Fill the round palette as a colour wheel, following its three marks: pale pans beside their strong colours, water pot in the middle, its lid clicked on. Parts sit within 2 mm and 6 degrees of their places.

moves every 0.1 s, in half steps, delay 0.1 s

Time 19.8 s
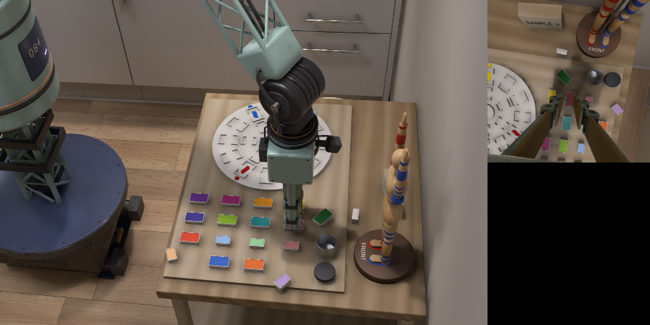C549 R511768450500600500486500401021e448594496

hold
R500490500
R500470500
R494460508500494500500
R484466523500482500500
R473478543501468502500
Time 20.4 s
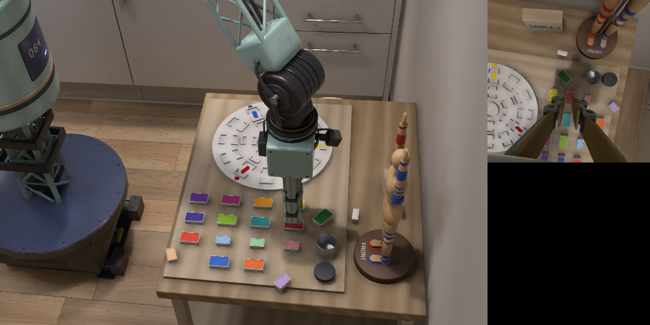C549 R511763451500600499488500401019e446590497

R461482561501454502500
R453484574501444502500
R448488580502438501500
R449492581502436501500
R449496581503438503500
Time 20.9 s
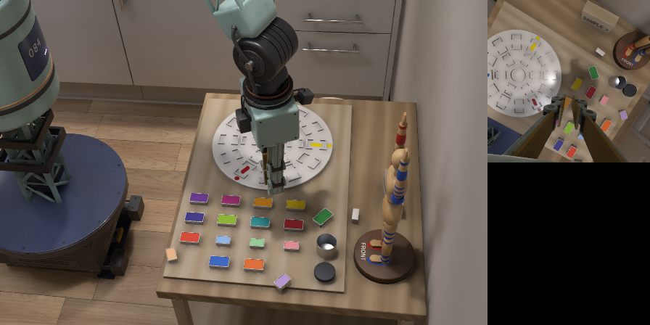C549 R502758465501600499525499403019e443577506

R450500579501442504500
R453506570503446503500
R464510556503456503500
R476512538503470503500
R486516523503484503500
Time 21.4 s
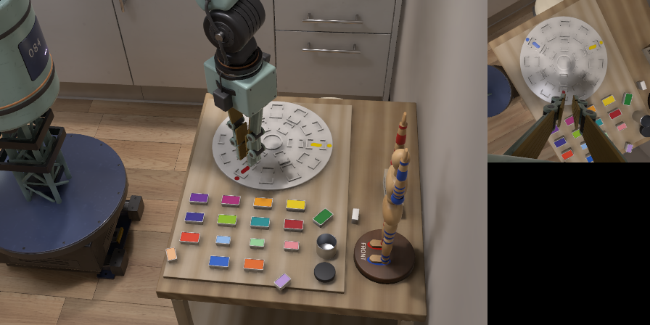C549 R488758487501600499574498433019e442568515

R492520509
R498520501502498501500
R502516499
R502508499
hold
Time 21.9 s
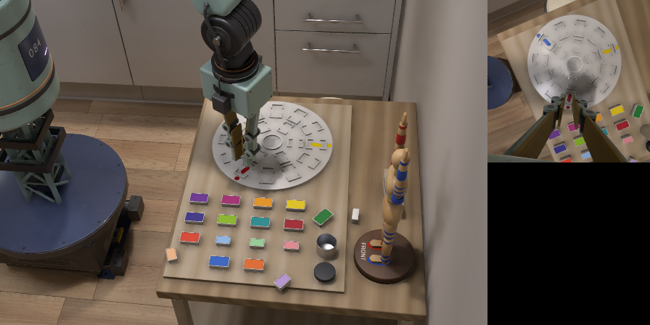C549 R486763490500600500579500439019e444571514

hold
hold
R508492485500512500519
R522484467500526500500
R534480446500542500500
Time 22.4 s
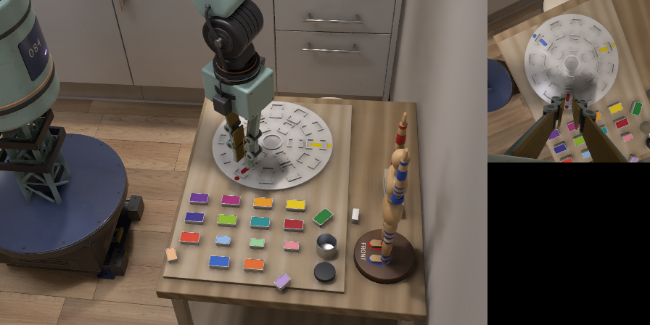C549 R487762488500600500575500434019e444571514

R545484431500552500500
R550488421500560500500
R553492418499562498500
R553496418498562499500
R551502419498560499500
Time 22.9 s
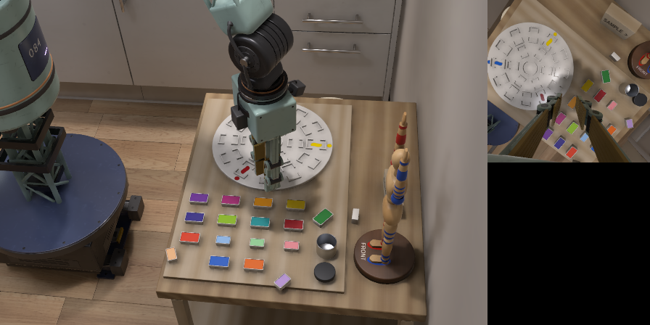C549 R500758468499600501533501406038e443576506

R547508426498556499500
R541510434495550497500
R532512451495536497500
R520514469497524497500
R510520485497512497500
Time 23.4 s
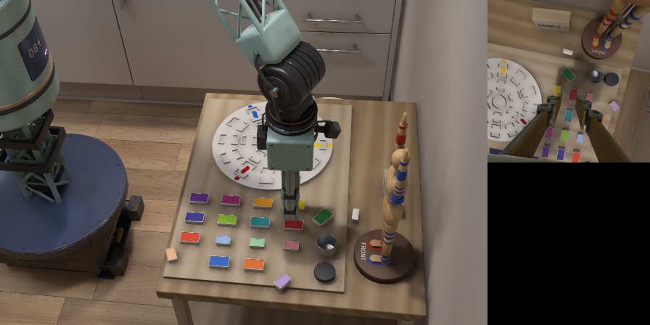C549 R510760452499600501489501401038e446588498

R503522495
R500516500
hold
hold
hold
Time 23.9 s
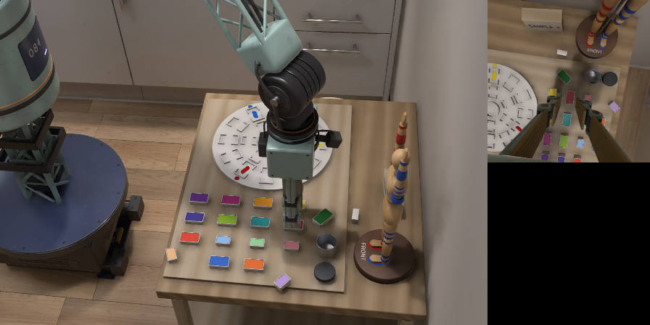C549 R511764450500600500486500401038e447591496

R500512500
R500520500
R500522500
R500512500
hold
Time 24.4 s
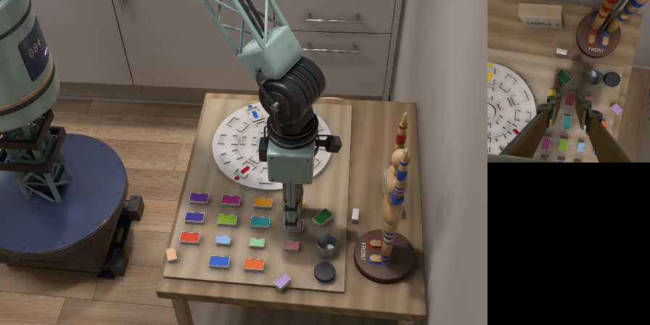C549 R511767450500600500486500401038e448594496

hold
hold
R500502500500500500481
hold
hold
hold
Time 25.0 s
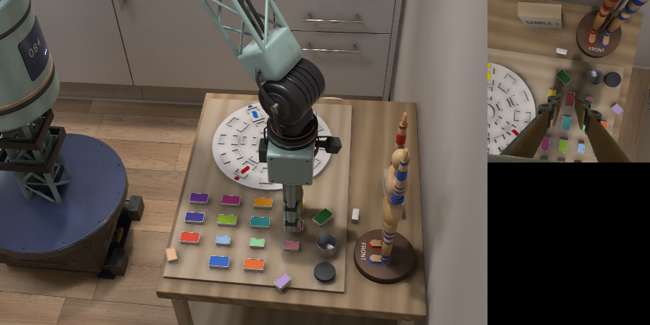C549 R511768450500600500486500401035e448594495

R500496500
R500480500
R499462502500498500500
R490460515500488500500
R480472533500476500500
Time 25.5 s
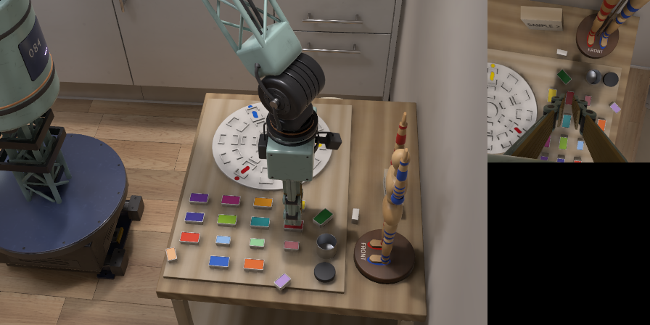C549 R511764450500600500487500401019e447591496

R467482553500460500500
R457482569501448502500
R450484579501440502500
R447490582501438502500
R447494582501438504500
